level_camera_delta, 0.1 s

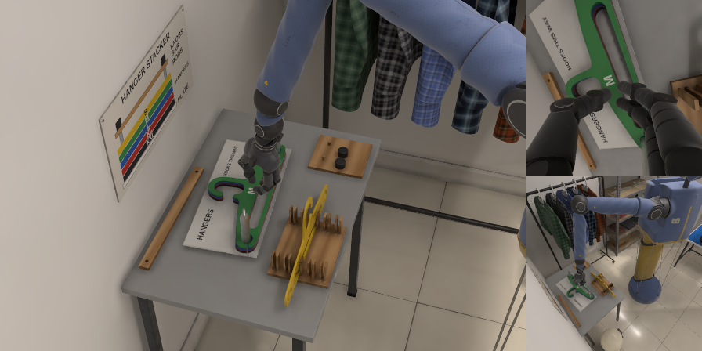R -74 1630 1611, -16 97 17, 75 24 -62, 7, tips 0 -16 176, 15 14 178, -15 14 178. Base. Camera 2504, -2 71 71, 100 3 0

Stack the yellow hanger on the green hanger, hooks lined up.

R511482482500534514501t500499501i500500500m500500500 B500500500
